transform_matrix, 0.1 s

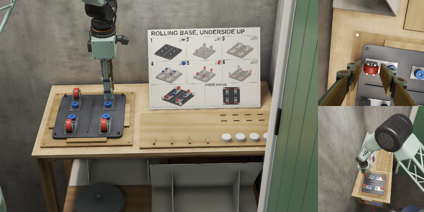R 716 -356 67, 0 0 -100, -100 -1 0, 50. Base. Camera -916 -568 1145, 81 1 -58, 0 -100 -2
matrix: 0.006 -1.000 0.002 0.716 -1.000 -0.006 0.000 -0.356 0.000 -0.002 -1.000 0.067; gripper: 0.050
base: 0.000 0.000 0.000

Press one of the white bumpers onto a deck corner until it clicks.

stay
